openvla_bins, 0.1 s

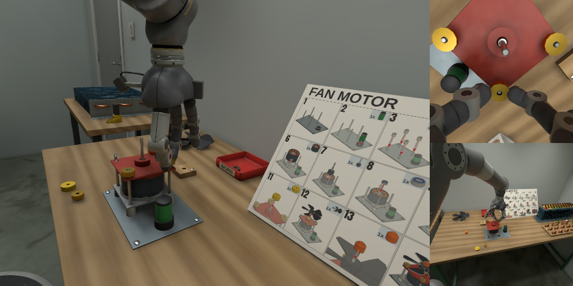R -92 24 504, -5 93 37, 17 -36 92, 18, tips 0 -24 175, 30 95 176, 0 17 177, -30 95 176. Camera 1111, 5 -94 -33

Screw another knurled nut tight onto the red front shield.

128 127 128 128 128 128 27 128 122 130 128 128 128 128 138 132 128 128 128
